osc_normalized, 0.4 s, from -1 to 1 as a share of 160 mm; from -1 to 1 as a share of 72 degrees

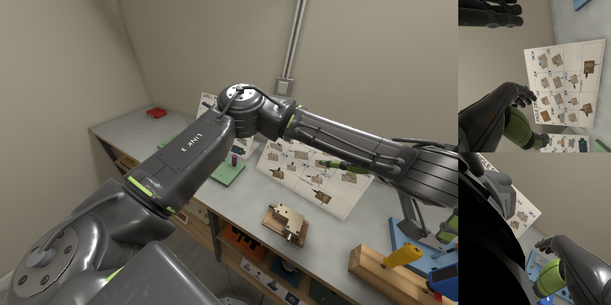R 457 -192 314, 0 0 -100, 100 0 0, 96, tips 15 -12 123, 21 106 124, 4 106 125, -13 107 122, -28 104 102. L 521 -9 309, 37 72 -58, -87 49 5, 68, tips 15 -5 124, 21 -89 126, 4 -88 125, -13 -89 122, -27 -90 109. Base. Head 36 40. Camera 93 48 597, 62 45 -64, 58 -81 0

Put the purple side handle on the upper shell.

[-0.001, -0.004, 0.000, 0.000, 0.000, 0.000, -1.00, 0.000, 0.000, 0.000, 0.000, 0.000, 0.000, 0.000, 0.000, 0.000, 0.000, 0.000, 0.000, 0.000, 0.000, 0.000, -0.001, -0.004, 0.001, 0.000, 0.000, 0.000, -0.49, 0.000, 0.014, 0.000, 0.000, -0.015, 0.001, 0.000, -0.012, 0.001, 0.000, 0.014, -0.006, 0.000, 0.000, 0.000, 0.000, 0.000, 0.000, 0.000, 0.000]
